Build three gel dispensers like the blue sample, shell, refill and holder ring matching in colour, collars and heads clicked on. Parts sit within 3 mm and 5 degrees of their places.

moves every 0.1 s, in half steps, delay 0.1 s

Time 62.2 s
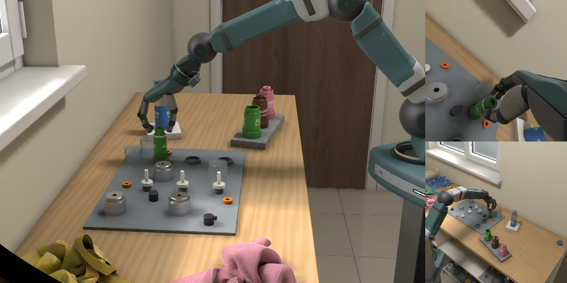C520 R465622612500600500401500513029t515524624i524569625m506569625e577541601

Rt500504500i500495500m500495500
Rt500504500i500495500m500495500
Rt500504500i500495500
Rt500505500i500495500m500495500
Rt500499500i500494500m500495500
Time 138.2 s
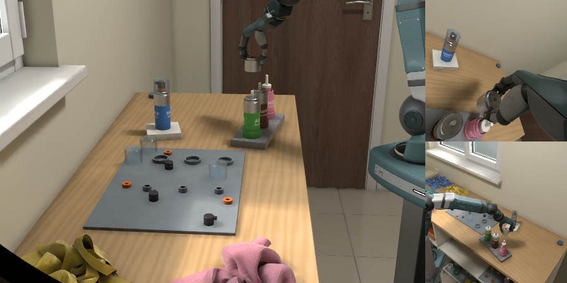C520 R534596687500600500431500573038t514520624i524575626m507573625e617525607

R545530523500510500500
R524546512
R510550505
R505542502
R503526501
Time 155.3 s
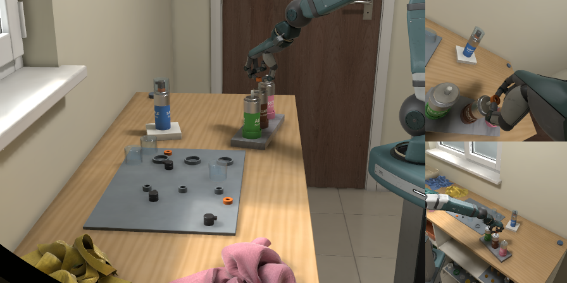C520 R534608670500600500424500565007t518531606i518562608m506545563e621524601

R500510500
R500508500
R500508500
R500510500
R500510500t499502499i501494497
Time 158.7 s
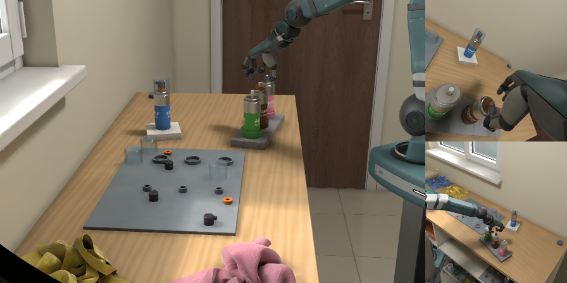C520 R532606668500600500422500563020t517523607i517572607m506544572e622524600

R442494424500478500500
R438504413500476500500
R439512404498476501500
R441514399498474501500
R446518394500474500500
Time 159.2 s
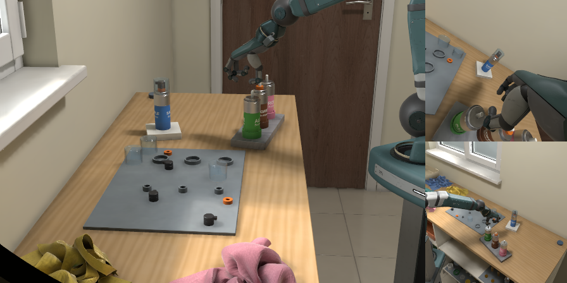C520 R519606648501600500411500546020t517523607i517571607m506544574e619524599

R450520393501474502500
R457524390499474503500
R462524391498476501500
R467524388498476501500
R471526387498474501500
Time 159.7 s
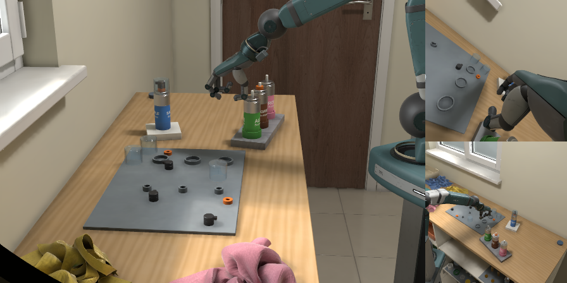C520 R508611623500600500403500525020t517523607i517571607m506544574e615525598

R476528385498474501500
R481530385498476501500
R485530385498476501500
R492532385498476501500
R497534383500474500500
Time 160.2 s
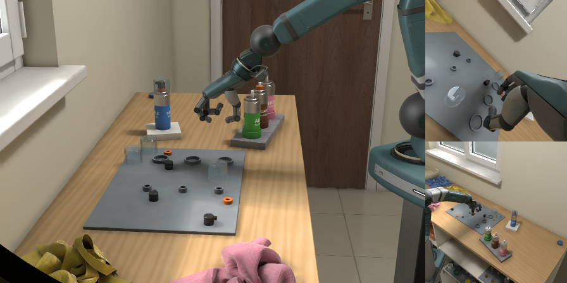C520 R503618596500600500400500503020t517523607i517571607m506544574e610526595

R502536385500476500500
R507536386498476501500
R512538388498476501500
R515540391498476501500
R518544397498478501500
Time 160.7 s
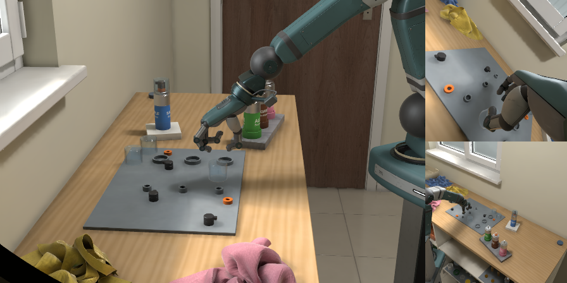C520 R504627569500600501402500482020t517523607i517571607m506544574e604527590

R519544411498482501500
R518544426497486499500
R513540450500490500500
R509536473500494500500
R505522490
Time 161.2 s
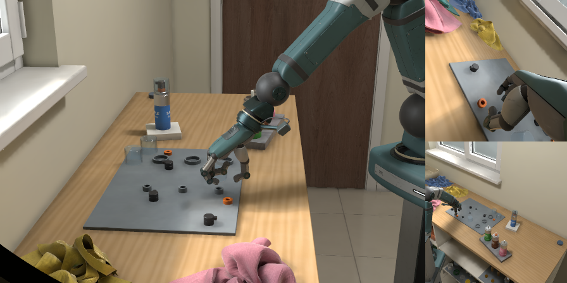C520 R507638552500600501405500469020t517523607i517571607m506544574e599530585

hold
hold
hold
R499518498
R499534498
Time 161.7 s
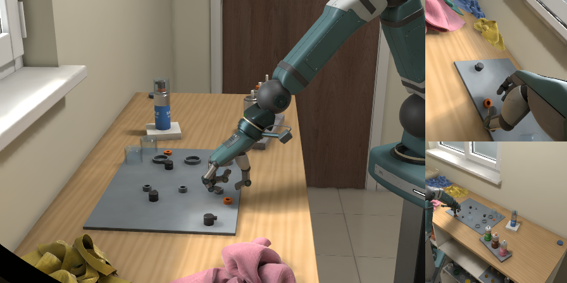C520 R508640551500600500405500468020t517523607i517571607m506544574e597530584

R499540498
R500532500
R500518500
R500508500
hold
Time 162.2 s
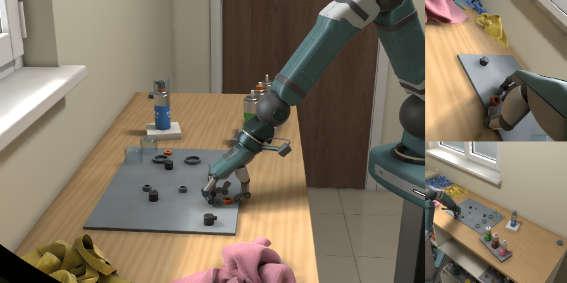C520 R508647550500600500405500468019t516523606i517571607m506544574e593532583

Rt501505500i501496501
hold
Ri501496501
Ri500495501
Ri500495500
Rt500497500i500495500
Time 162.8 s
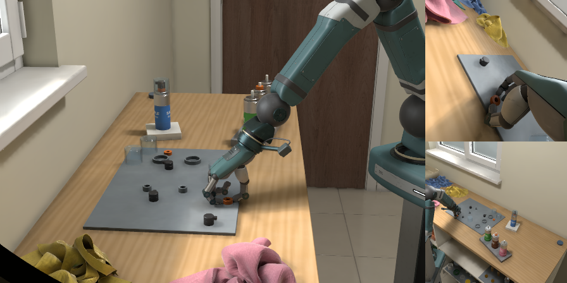C520 R508647550500600500405500468012t517527606i518565608m506544574e593532583

Ri500495500
hold
Ri501496500
Ri501496500
Ri501496501
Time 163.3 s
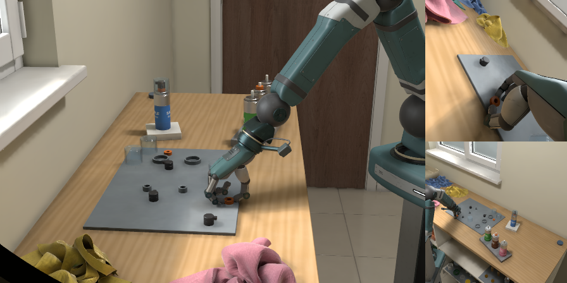C520 R508647550500600500405500468012t517525606i518560607m506544574e593532583

Rt500501500i499500500
Rt500504499i500499499m500500499
Rt500505498i500498498m500500497
R501492502t500504499
R501476502t500504499i501496499m500500497
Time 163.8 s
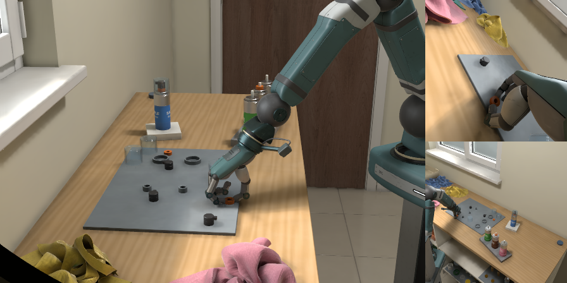C520 R508647550500600500405500468009t518527606i518559607m506544572e594532583

R497456514500504500500t500503499m500500497
R492442535500508500500i501495498m500500497
R488436563500514500500
R486436585500518500500t499501499m500500497
R487440599500522500500
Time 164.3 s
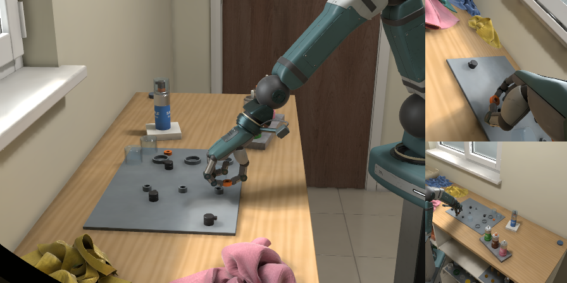C520 R506634559500600500403500475008t518528606i518560608m506544568e602528588

R490444605500524500500
R495448609502524499500m500500497
R499450614502524499500
R505454616502524499500
R509456617500526500500m500501499
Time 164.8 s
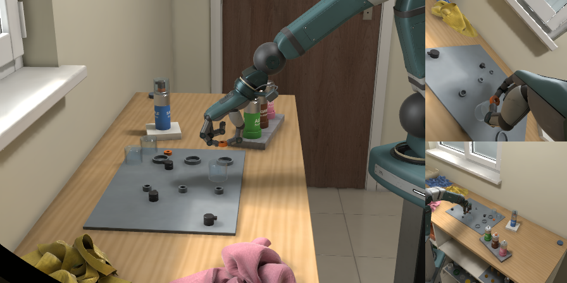C520 R505621585500600500400500496009t518528606i518560608m506544564e612525594

R515458616500526500500
R520458617502526499500
R526460616502526499500
R532462616502526499500
R539466616502528499500
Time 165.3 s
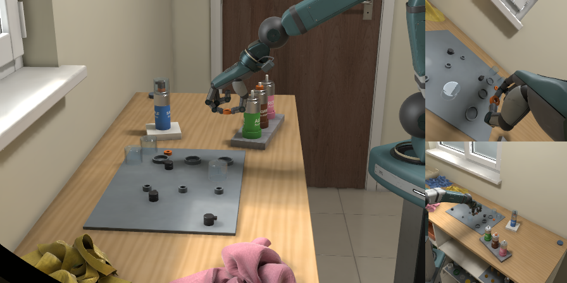C520 R510610612500600499402500518009t518528606i518560608m506545563e620524596

R543468614502528499500
R547472610502528499500
R552476606502526499500
R552486595502524499500
R547498581502522499500
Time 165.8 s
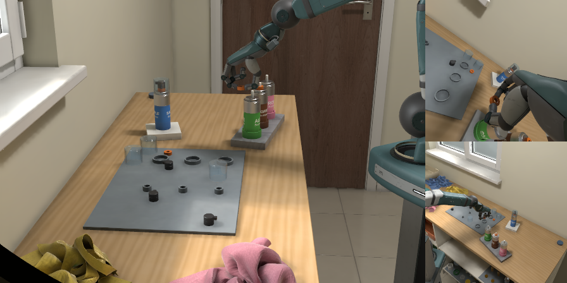C520 R521603638500600500409500541009t518528606i518560608m506545563e626524596

R536510559502516499500
R523522536
R512522519502504499500
R504514509
hold
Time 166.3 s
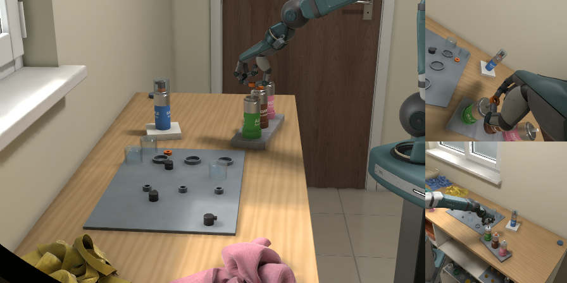C520 R527606648500600500413500549009t518528606i518560608m506545563e626524596

hold
hold
hold
R499504503
R498506505
R498506505
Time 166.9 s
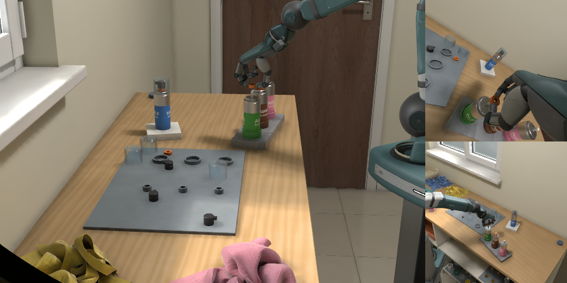C520 R527607649500600500413500550009t518528606i518560608m506545563e626524596

R499506503
R500508500
R500510500
R500508500
R500508500t499501499i501494496
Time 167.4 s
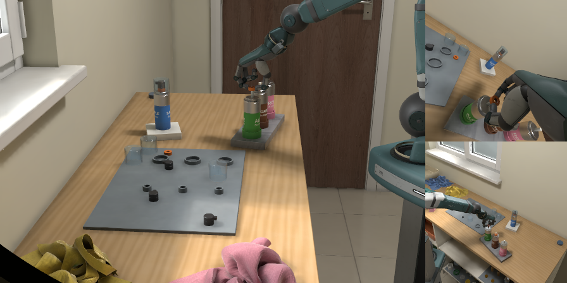C520 R527609649500600500413500550009t518528606i518560608m506545563e625524597

R500508500
R500510500
R500510500
R500510500
R500510500
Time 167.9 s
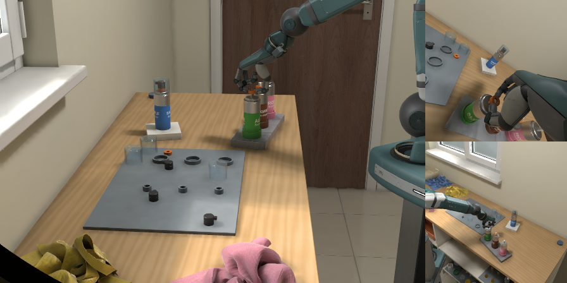C520 R527611649500600500413500550009t518528606i518560607m506545563e624524597

R500510500
R500510500
R500510500
R500510500
R500508500
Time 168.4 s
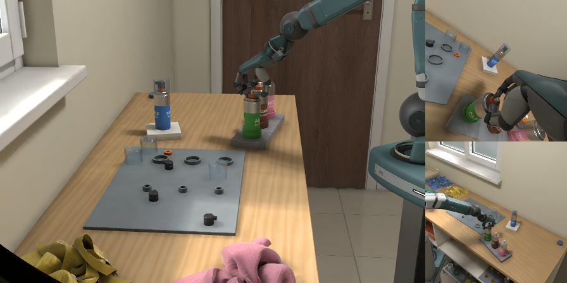C520 R527614649500600500413500550009t518528606i518560607m506545563e623524598

R500504500
hold
hold
R500500500
hold
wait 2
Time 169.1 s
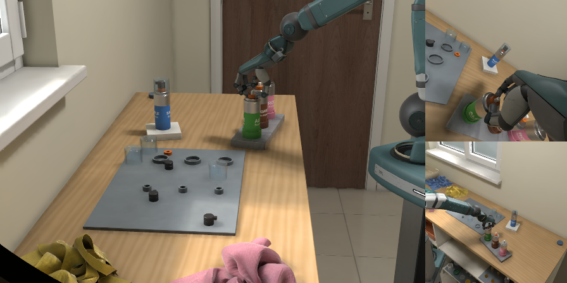C520 R527614649500600500413500550009t518528606i518560607m506545563e623524598

Ri500497499
Rt500501500i500499500
Rt500498500i500502500
Rt500496500i500504500
Rt500495501
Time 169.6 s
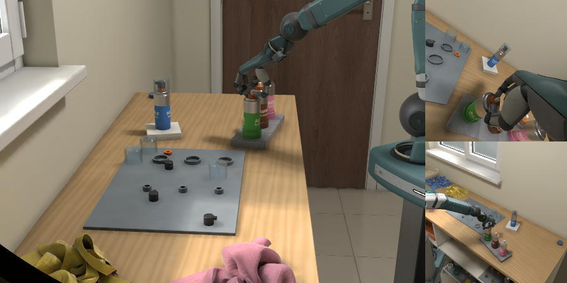C520 R527614649500600500413500550012t518526606i518562607m506545563e623524598

Rt500497501
Rt500498500i500502500
hold
R500496500t499495500i499507500m500499504
R500486500t498495500m500498507
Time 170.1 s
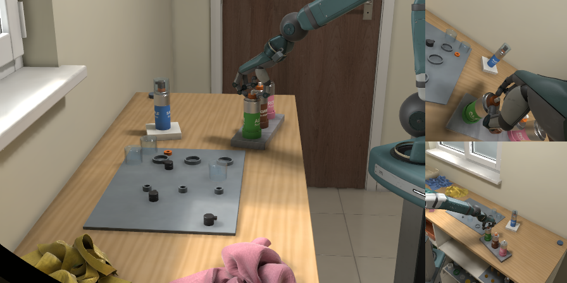C520 R527614649500600500413500550018t518522606i518566607m506545564e623524598

R500470500t499498500m500498508
R500458500t500503500m500500506
R500452500m500501504
R500454500m500501503
R500464500m500500502
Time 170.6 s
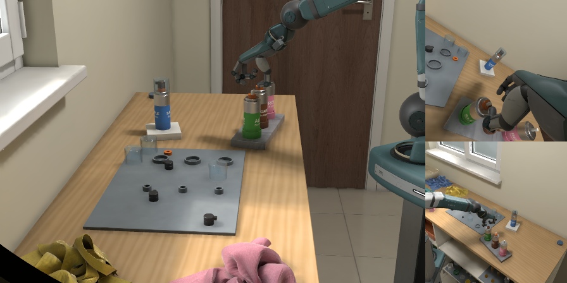C520 R527604649500600500413500550020t517522607i517571607m506544573e626524596

hold
hold
hold
R500498500i499501501
Rt501496506i499506509m500500508
Rt502485515i501519516m499507527
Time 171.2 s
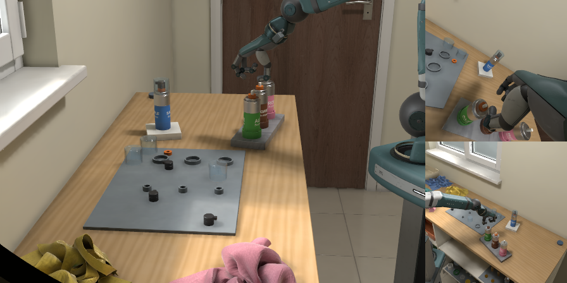C520 R527602649500600500413500550019t517523607i517571608m506543574e627524595

Rt500474517i505528515m499533546
Rt499472511i505526508m500557542
Rt499479503i503515501m501556524
Rt498490499i503504500m501531505
Rt498495498i503502499m501514499
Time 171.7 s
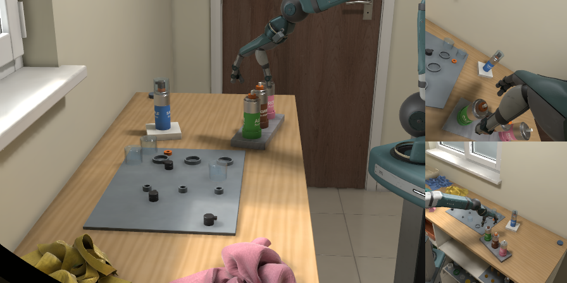C520 R527602649500600500413500550096t517491624i521604624m506599626e627524595

Rt498498499i503501500
Rm500504500
hold
hold
R485504484500496500500t500512502i500494501m500493500
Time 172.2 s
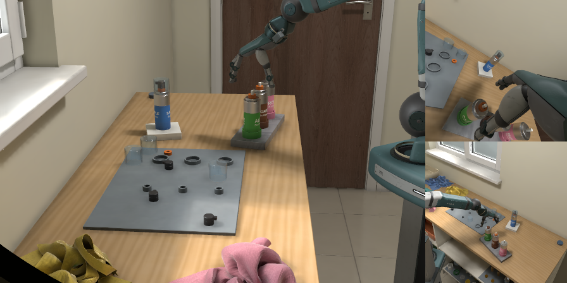C520 R527602649500600500413500550096t515488623i524606624m507607625e627524595

R466508464500490500500t500517502i500488501m500488500
R447510441500482500500t500516501i500487501m500488500
R438512423500476500500t500511500i500489500m500488500
R435514410500474500500t500510500i500489500m500488500
R435516401498474501500t500513500i500490500m500488500
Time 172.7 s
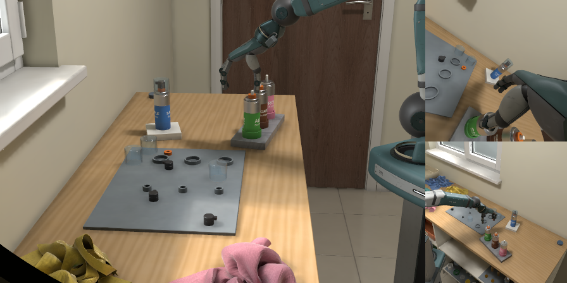C520 R516604637500600501407500537069t515506625i524590626m506591625e621524597

R437518394498474501500t500506500i500489500m500488500
R442518390498474501500t500503500i500491500m500493500
R449516387498474501500t500502500i500495500m500495500
R455516385498474501500i500497500m500496500
R459518383498474501500t500503500
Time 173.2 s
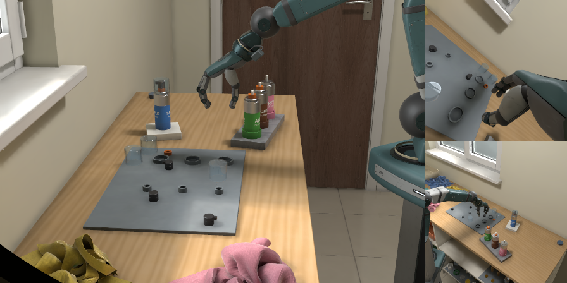C520 R502608611500600500401500515047t515515625i524577626m506578625e612525597

R464520381498474501500i500497500
R470518379498474501500t500506499i500496499m500497499
R475518376498476501500t500501500i500500499m500500499
R482520376498476501500i500501500m500501500
R486522377498476501500
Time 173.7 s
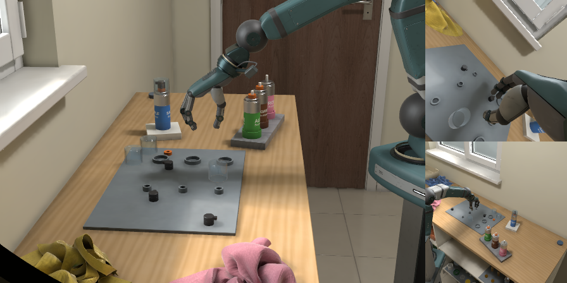C520 R494613583500600500400500494039t515520624i524574625m506574625e603528592

R492520376498476501500
R497522377498476501500
R503524376498476501500
R508526379498476501500
R514528381500478500500
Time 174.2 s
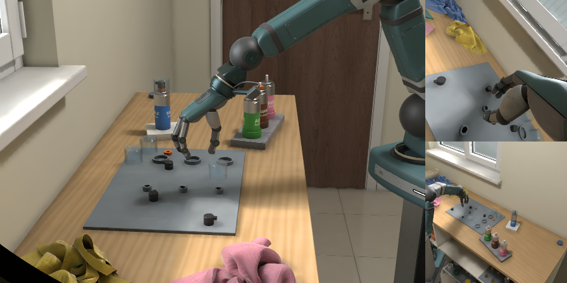C520 R492618553500600500404500473042t515518625i524575626m506576625e596531585

R518530386498478501500
R519534400498482501500
R518534420498486501500
R512534448500490500500
R508532471
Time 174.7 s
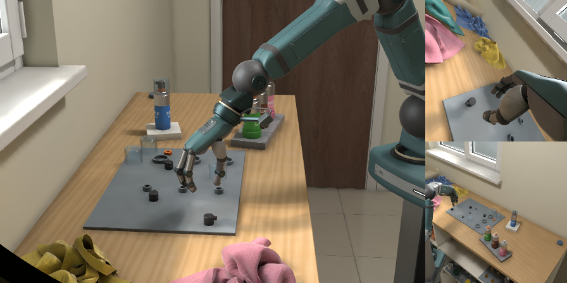C520 R496626529500600500409500458042t515518625i524575626m506576625e592534577

R504520488
hold
hold
hold
R502514495503492503500
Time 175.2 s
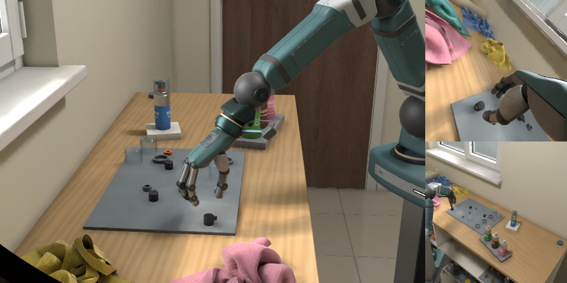C520 R496630527500600500410500457042t515518625i524575626m506576625e591535576

R505530490509484505500
R505542490
R502544495503494501500
R502536499
R502526499
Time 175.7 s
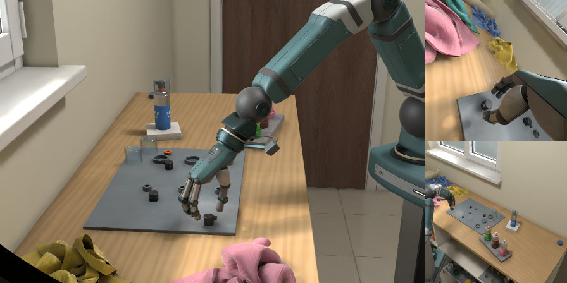C520 R497639526498600504414500450042t515518625i524575626m506576625e587537574

R500514500
hold
hold
Rt500506500i500495500m500495500
hold
Ri500494500m500495500
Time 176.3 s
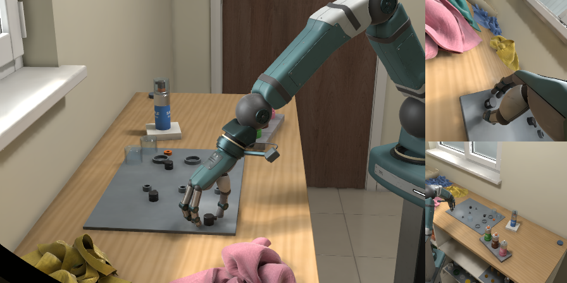C520 R497641526497600504414500450037t515521625i524573626m506574625e586538574

Rt500505500i500494500m500495500
Rt500505500i500494500m500495500
Rt500505500i500494500m500495500
Rt500505500i500494500m500495500
Rt500505500i500494500m500495500
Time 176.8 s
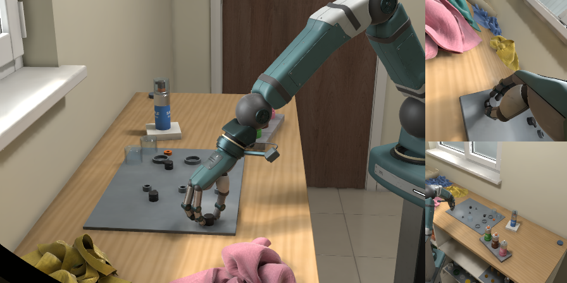C520 R497641526497600504414500450021t515528625i524564626m506566625e586538574

Rt500505500i500494500m500495500
Rt500500499i500499499m500495500
Rm500495500
Rm500497500
Rt501508498i499495499m500500499
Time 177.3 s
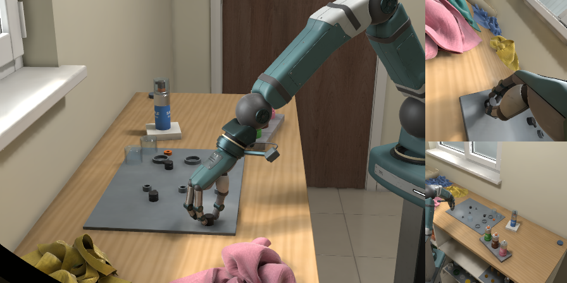C520 R497641526497600504414500450017t515528624i524561625m506559626e586538574

Rt501513498i499493499m500499498
R501496502t501511498i499494499
R500480504500502500500i499494499m500497499
R495462515i498493498
R487452539500508500500
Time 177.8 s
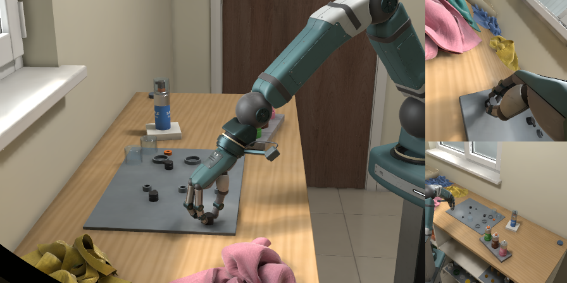C520 R497638526498600504413500450015t514531624i525561626m507560625e588536575

R481450566500514500500t502509498
R477452589500518500500t502510498
R477454601500520500500
R478458609502522499500t502511497i499492497m499496498
R482460614502522499500t502512497
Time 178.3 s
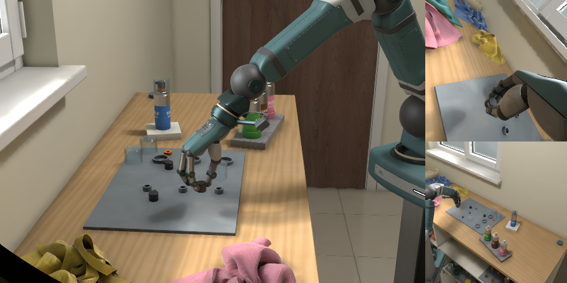C520 R492626545498600504407499463014t514531625i524561626m507560625e593532583

R487464615502522499500
R492466617500522500500i498492498
R496468617500522500500
R500468620502522499500
R504468619502522499500
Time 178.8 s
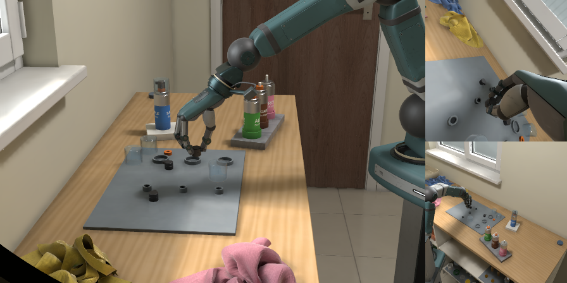C520 R490617574499600504402500482014t514531625i524561626m506559625e599529591

R510468619500524500500
R516470618500524500500
R521470619502524499500
R525472619502524499500
R531474617502524499500
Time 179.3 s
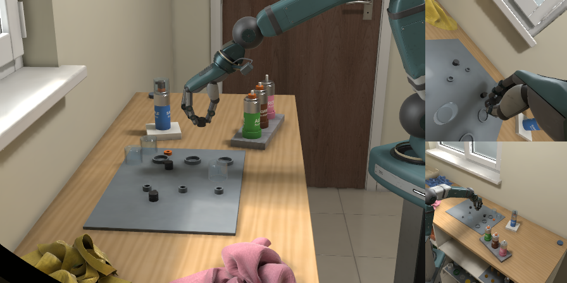C520 R494609602500600504400500502014t514531625i524561626m506559625e606527597

R537474617502524499500i498491497
R541474615502524499500
R546474613500526500500
R552476611500526500500
R557476609502526499500
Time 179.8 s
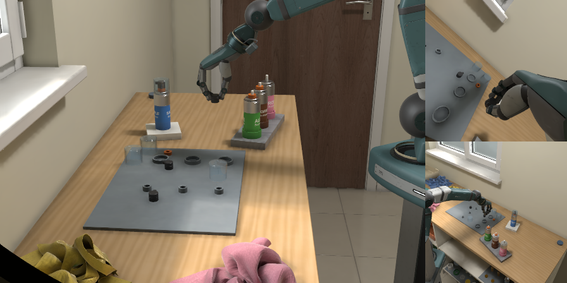C520 R503603630501600504403500524014t514531625i524561626m506559624e614525599

R561478607502524499500t503512497i499490497m501498500
R566480603502526499500
R572484601502526499500
R576486595502526499500
R575490589501526497500
